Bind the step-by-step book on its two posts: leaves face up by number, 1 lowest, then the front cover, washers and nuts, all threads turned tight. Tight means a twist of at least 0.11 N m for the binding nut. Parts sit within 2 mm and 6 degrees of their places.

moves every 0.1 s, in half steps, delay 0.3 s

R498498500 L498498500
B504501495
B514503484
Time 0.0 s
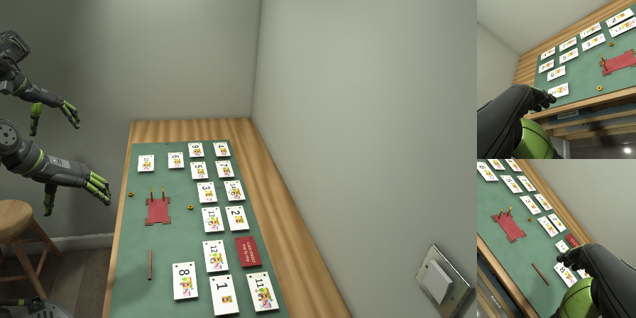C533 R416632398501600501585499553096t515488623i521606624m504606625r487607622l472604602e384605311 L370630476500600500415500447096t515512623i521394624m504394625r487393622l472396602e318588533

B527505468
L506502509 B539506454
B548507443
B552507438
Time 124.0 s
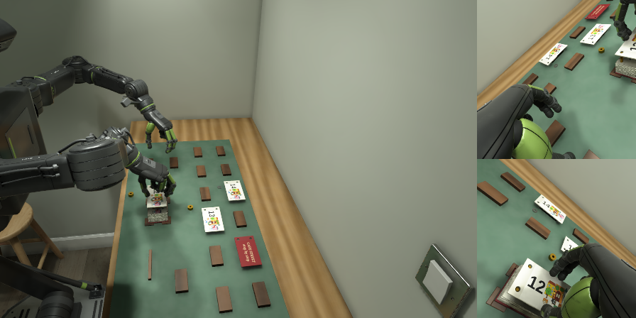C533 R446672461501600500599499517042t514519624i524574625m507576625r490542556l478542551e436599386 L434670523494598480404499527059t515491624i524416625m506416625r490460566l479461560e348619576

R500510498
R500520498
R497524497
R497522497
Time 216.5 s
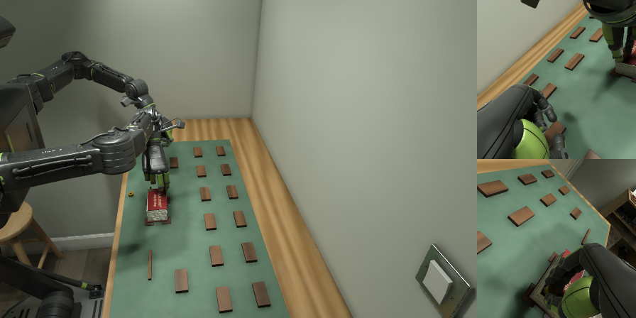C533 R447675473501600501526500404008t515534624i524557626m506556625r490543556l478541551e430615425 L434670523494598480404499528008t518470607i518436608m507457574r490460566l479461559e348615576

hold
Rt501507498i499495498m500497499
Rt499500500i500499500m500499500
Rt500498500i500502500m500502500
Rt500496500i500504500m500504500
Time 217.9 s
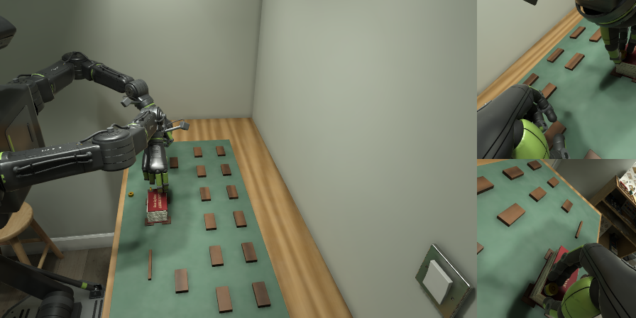C533 R448674473500600501534501406023t515528624i524566625m507566625r490540564l478539557e430614424 L434670524494598480404499528008t518470607i518436608m507457574r490460566l479461559e348615576

R498498498500402500500l500500502e522506442
R500498498500396500500
R498498498500394500500
R497498497500396500500
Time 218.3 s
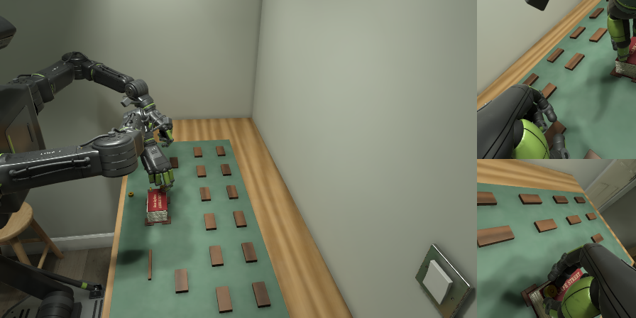C533 R448674473500600501580500440023t515528624i524566625m506565625r490540566l479539558e435613414 L434670523494598480404499528008t518470607i518436608m507457574r490460566l479461559e348615576

R497498497500396500500
R498498498500392500500
R500498498500392502500
R499498496502400502500
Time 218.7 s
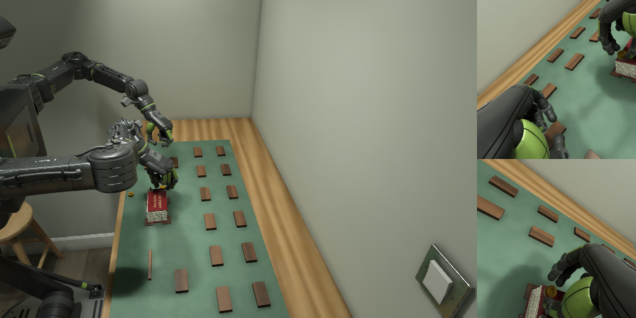C533 R448674473500600500599500517023t515528624i524566625m506565625r490540566l478539559e438610395 L434670523494598480404499528008t518470607i518436608m507457574r490460566l479461559e348615576

R499498496502412502500e494494444
R500500498500420502500
R500498500500426502500
R502498498502432500500
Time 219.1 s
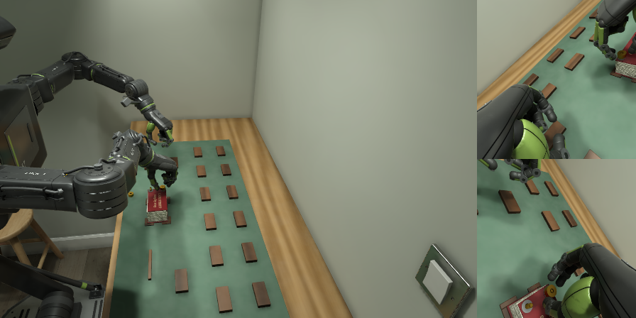C533 R448674473500600500560500580023t515528624i524566625m506565625r490540566l478539559e438610378 L434670523494598480404499528008t518470607i518436608m507457574r490460566l479461559e348615576

R502498498502434500500
R502498498500432500500
R500498498500424500500
R498498498502418500500
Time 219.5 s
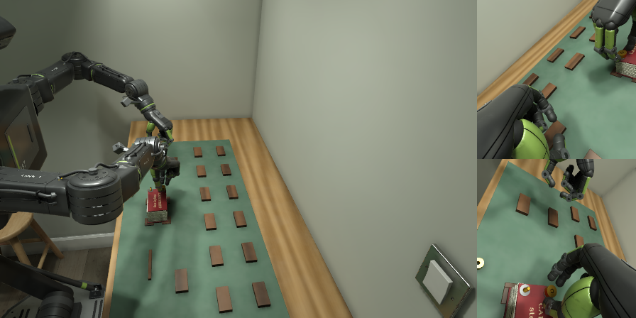C533 R448674473500600500510500599023t515528624i524566625m506565625r490540566l478539559e437611376 L434670524494598480404499528008t518470607i518436608m507457574r490460566l479461559e348615576

R498498498502410500500
R498498498500400500500
R498498498500392500500
R498498498500390498500e491496617
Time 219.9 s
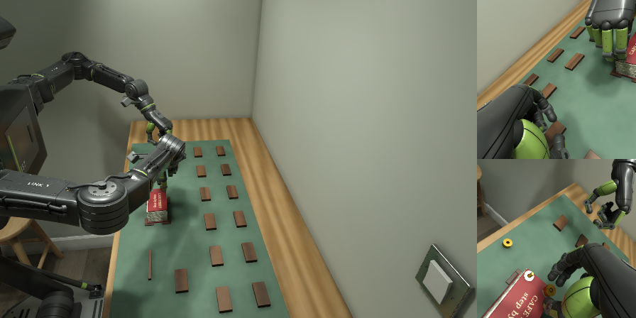C533 R448674473500600500451500587023t515528624i524566625m506565625r490540566l478539559e438622383 L434670523494598480404499528008t518470607i518436608m507457574r490460566l479461559e348615576

R498498498500392498500
R499498496500394498500
R499498496500392498500
R499498496499394496500e461474599
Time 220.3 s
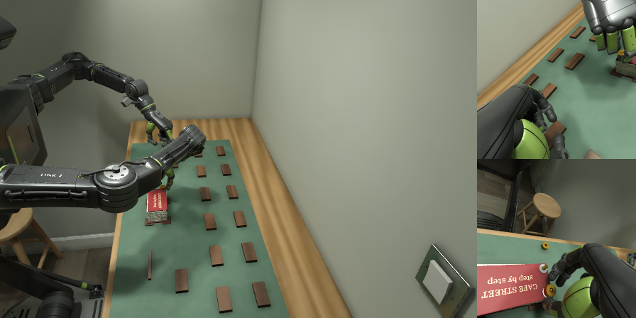C533 R448674473499600501403499524023t515528624i524566625m506565625r490540566l478539559e436623407 L434670524494598480404499528008t518470607i518436608m507457574r490460566l479461559e348615576

R499498496497400497500e463456582
R501500496497410497500e466458561
R501502496500430498500
R499500496500444500500
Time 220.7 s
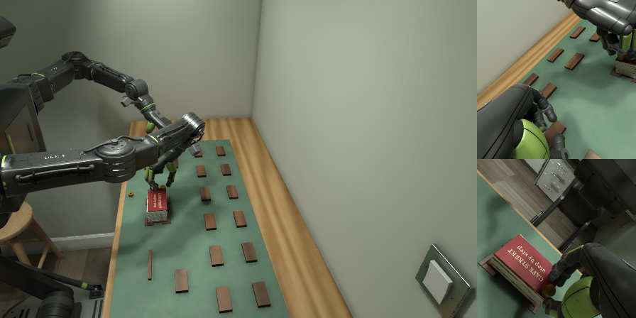C533 R447674474499600501415500448023t515528624i524566625m506565625r490540566l478539559e429618427 L434670523494598480404500528008t518470607i518436608m507457574r490460566l479461559e348615576

R499504494500470500500
R499500496500490498500
hold
hold
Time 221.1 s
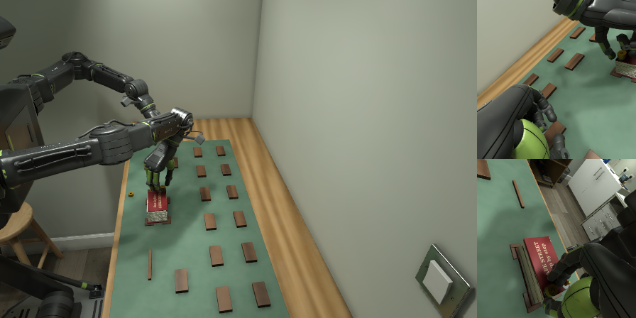C533 R447675473499600501443500418023t515528624i524566625m506565625r490540566l478539559e427615431 L434670523494598480404499528008t518470607i518436608m507457574r490460566l479461559e348615576

hold
hold
hold
R496498499
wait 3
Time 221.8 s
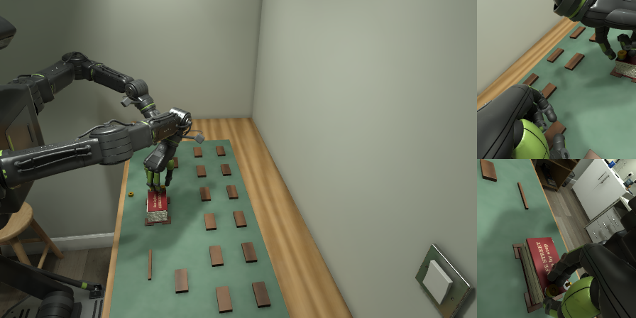C533 R448675473500600500444500417023t515528624i524566625m506565625r490540566l478539559e427615431 L434670523494598480404499528008t518470607i518436608m507457574r490460566l479461559e348615576

Rt500504500i500495500m500495500
hold
Rt500504500i500495500m500495500
Rt500504500i500495500m500495500
Rt500504500i500495500m500495500
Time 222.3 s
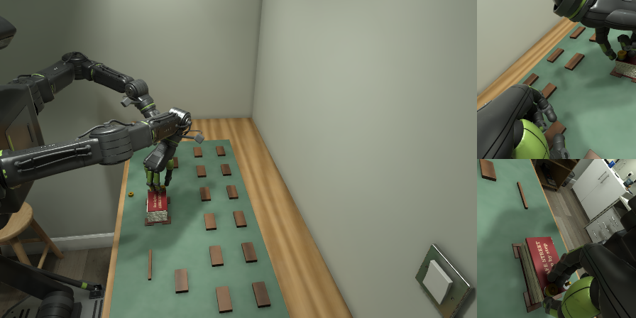C533 R447675473500600500444500417016t515531624i524562625m506562625r490540566l478539559e427615431 L434670523494598480404499528008t518470607i518436608m507457574r490460566l479461559e348615576

Rt500500499i500499500m500499500
Rt500505498i499498499m500497498r500500499
R499498496t501511497i499495498m499495497r500500497l501501498
Rt501514496i498493498m499493497
Ri499494498r500500497l501501497
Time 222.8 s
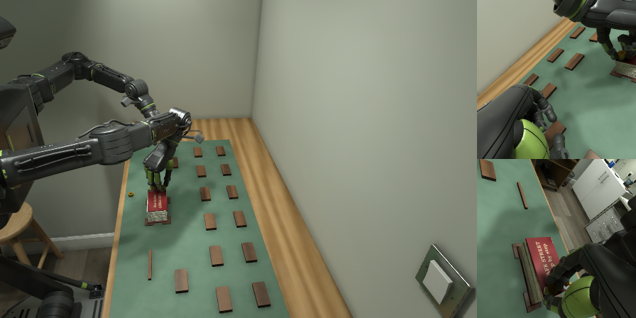C533 R447675473500600500444500417012t515533624i524559626m507559626r490540566l478539559e427615431 L434670523494598480404499528008t518470607i518436608m507457574r490460566l479461559e348615576

R497498497500508500500t502514496i499493498m500493497r500500497
R497500497500524500500r500500497l500500498
R497500497502544500500r500500497l500500498
R497500497502560500500r500500497l500500498
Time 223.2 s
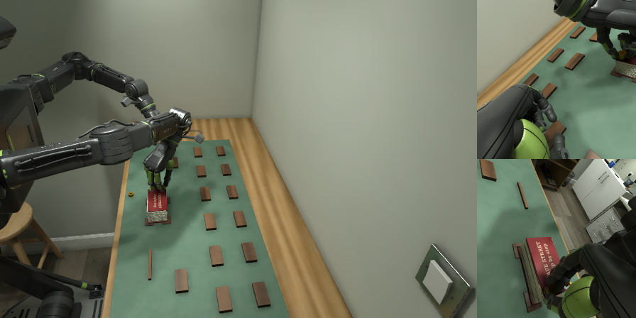C533 R447675473500600500442500419009t515534624i524558625m506558625r490540562l479540556e427615431 L434670523494598480404499528008t518470607i518436608m507457574r490460566l479461559e348615576

R497500497500574500500
R497500497500586500500r500501497l500501498
R497500497500590500500
R499500496502594500500
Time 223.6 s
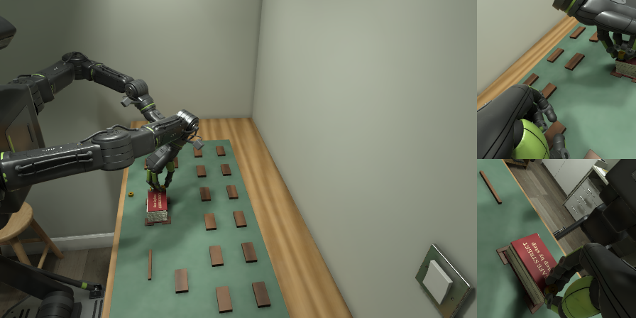C533 R448675473500600500413500451009t515534624i524558625m506557625r490540559l479540554e429618427 L434670523494598480404499528008t518470607i518436608m507457574r490460566l479461559e348615576

R497500497502594500500r499501499l500501498
R497500497502592500500e523508401
R497500497502592500500e517500400
R497500497502592500500r500502499
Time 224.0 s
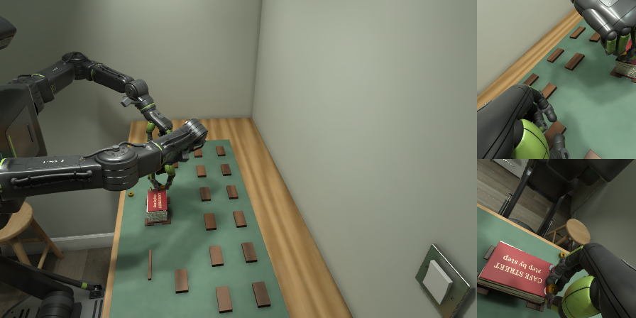C533 R448675473501600500402501519009t515534624i524558625m506557625r490541557l478541552e436620409 L434670523494598480404499528008t518470607i518436608m507457574r490460566l479461559e348615576

R497500497502594502500e505484411
R498500498500592500500
R498500498500588500500
R497500497502580500500e493446461
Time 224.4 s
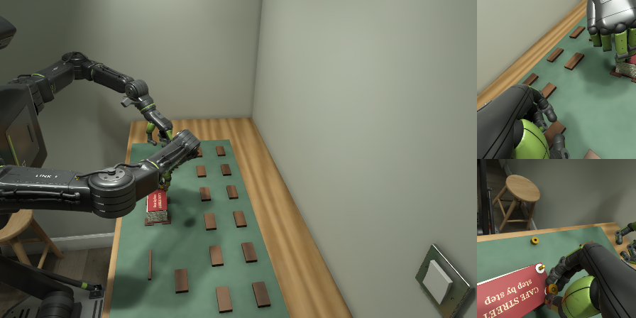C533 R448675473500600500438500579009t515534624i524558625m506557625r490543556l478542551e439618387 L434670523494598480404499528008t518470607i518436608m507457574r490460566l479461559e348615576

R497500497502570500500
R498500498500562500500
R496500499500556500500
R496500499500552500500e493450516
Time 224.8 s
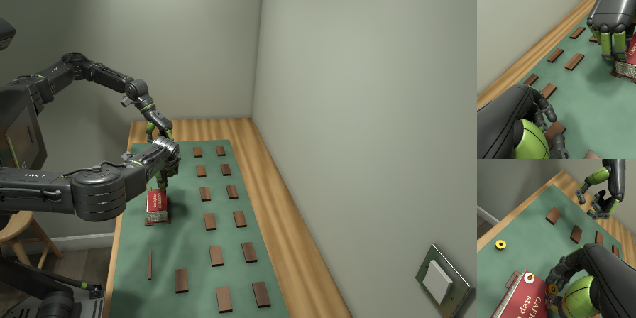C533 R448675473500600500494500600009t515534624i524558625m506557625r490543556l478542551e437607378 L434670523494598480404499528008t518470607i518436608m507457574r490460566l479461559e348616576

R494502499500552502500e502498502
R492502502500560502500e510542498
R492502502500570500500e513574503
R492500502500578500500e511564524
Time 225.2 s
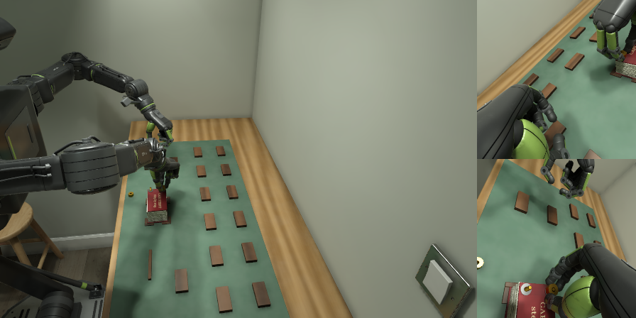C533 R448675473500600500534500594008t514534624i524557625m506558625r490543556l478542551e436598380 L434670524494598480404499528008t518470607i518436608m507457574r490460566l479461559e348615576

R494500501500588500500t505514495e508534547
R495500503500592500500
R494500501500594500500e500508584
R494500501500594500500
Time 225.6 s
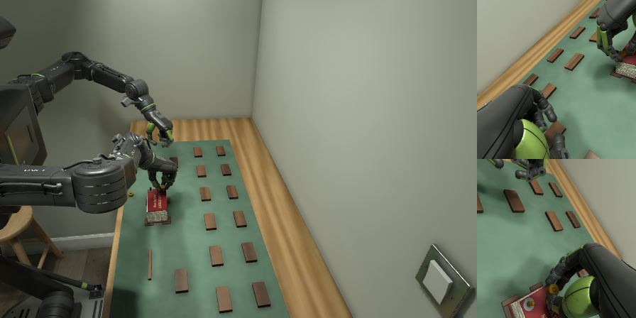C533 R448675473500600501580500560008t514535624i524557625m506558625r490543556l478542551e438608384 L434670523494598480404499528008t518470607i518436608m507457574r490460566l479461559e348615576

R496500499498594500500t503512496i498493497e491516590
R496500499498594502500e487510587
R496500499498594502500
R496500499498594502500
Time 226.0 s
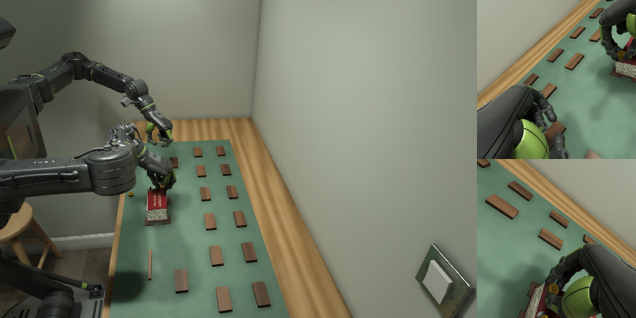C533 R447675474501600502600500494008t515535624i524558626m506558625r490543556l478542551e438610401 L434670523494598480404499528008t518470607i518436608m507457574r490460566l479461559e348615576

R496500499500596502500
R496498499500590502500e480528558
R498500498498582502500e479504554
R498498498498570502500e481490545
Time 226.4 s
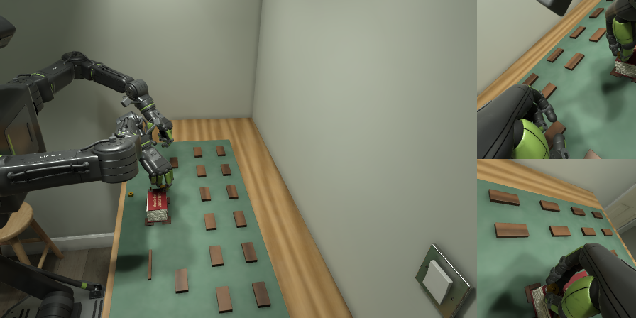C533 R447675474501600502571501430008t515535624i524558625m506558625r490543556l478542551e434616416 L434670523494598480404499528008t518470607i518436608m507457574r490460566l479461559e348614576

R498498498500556502500e485488532 Le500496500
R498500498500538502500
hold
hold
